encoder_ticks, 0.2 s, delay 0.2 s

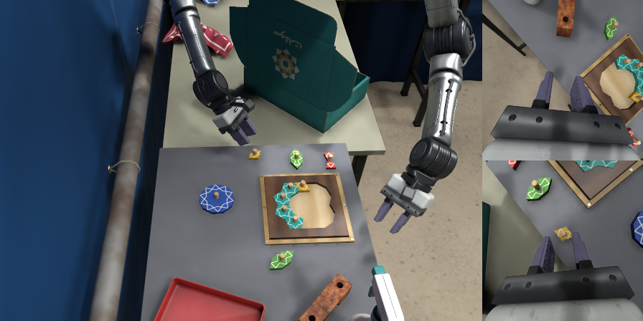R joints -39 11 -15 103 40 -39 112, 149 -107 73, 32 55 -77, 86 -50 0, 32. L joints 8 26 -28 81 52 -44 140, 484 201 123, 42 -48 -77, -75 -66 0, 32. Torso joints 745. Base. Camera 1063 -152 997, -66 2 -75, 3 100 0
1609,2169,1872,3221,2498,1607,3326,32,2137,2341,1731,2975,2643,1548,3636,32,745,0,0,2048

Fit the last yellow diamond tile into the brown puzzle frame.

1641,2147,1860,3167,2495,1623,3314,22,2137,2341,1731,2975,2643,1547,3636,32,745,0,0,2048
